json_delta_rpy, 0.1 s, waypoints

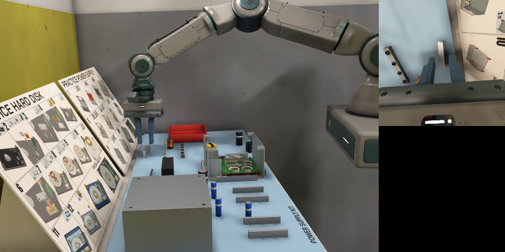R 721 30 63, 0 0 -100, 100 3 0, 25. Base. Camera 422 1097 369, 15 -96 -24, -99 -14 -3

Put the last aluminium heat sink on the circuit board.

{"arm": {"position": {"x": 0.0, "y": 0.0, "z": -28.0}, "rotation": {"roll": 0.2, "pitch": 0.2, "yaw": -0.6}}, "base": {"forward": -0.1, "left": 0.0, "turn_left": 0.0}}
